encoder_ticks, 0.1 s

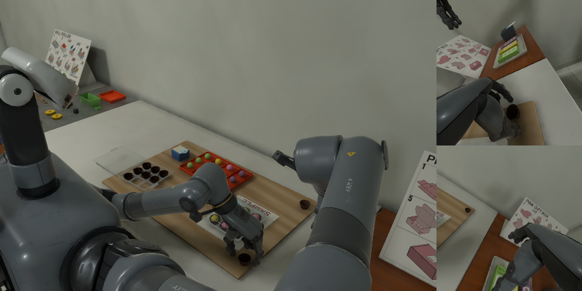R joints 55 118 -42 117 -81 61 -146, 481 -326 242, -1 0 -100, 99 -13 -1, 96, tips 17 -13 122, 29 106 123, 6 107 125, -18 107 121. L joints 34 14 -49 116 35 -83 9, 442 -124 33, -1 0 -100, -42 91 0, 29, tips 16 -15 124, 26 -78 125, 6 -44 75, -13 -41 66. Torso joints 536. Camera -87 -590 750, 60 63 -49, 72 -69 -1
2672,3386,1569,3379,1121,2747,383,96,17,-13,122,29,106,123,6,107,125,-18,107,121,2436,2208,1486,3366,2447,1102,2153,29,16,-15,124,26,-78,125,6,-44,75,-13,-41,66,536

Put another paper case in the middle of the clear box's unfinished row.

2672,3386,1569,3379,1121,2748,383,96,17,-13,122,29,106,124,6,107,125,-18,107,121,2436,2208,1486,3366,2447,1102,2153,28,17,-18,124,26,-75,125,6,-44,75,-13,-41,66,536
